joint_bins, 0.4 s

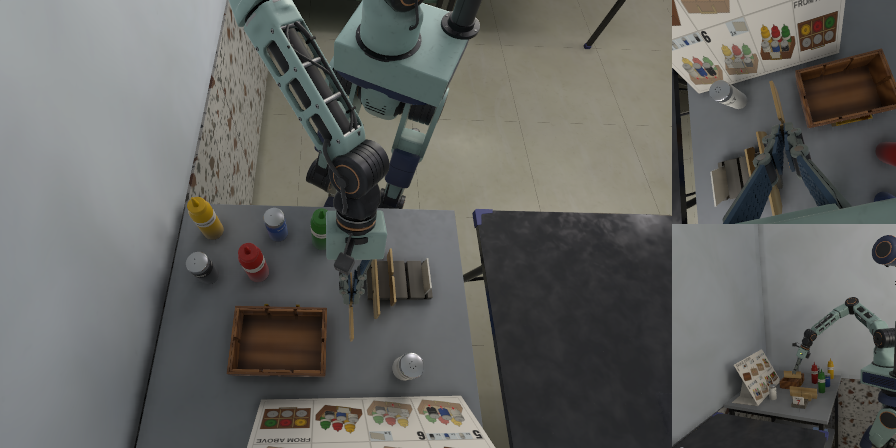R joints -146 -60 -115 112 -90 41 -127, 575 161 164, 37 19 -91, 44 -90 -1, 4. Torso joints 408. Base. Camera 759 194 872, -39 -16 -91, -43 90 3

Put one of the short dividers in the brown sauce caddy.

134 103 123 81 148 130 68 0 128 128 128 128
